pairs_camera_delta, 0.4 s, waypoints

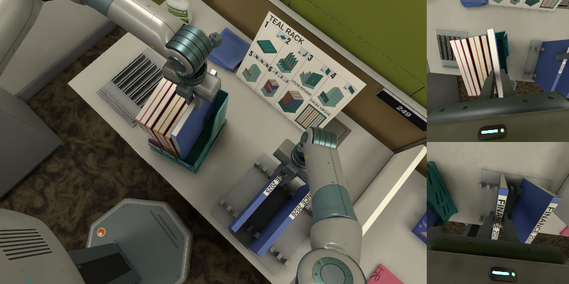R 210 117 934, -18 44 88, 73 66 -18, 24. L -52 -109 799, -2 25 97, 87 48 -11, 18. Camera 1139, 0 -27 -96

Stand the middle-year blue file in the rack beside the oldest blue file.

R: position x=+0 y=+0 z=+0 | L: position x=-1 y=+18 z=+63 rotation rx=+0.0 ry=-0.4 rz=+0.1 grip=-18
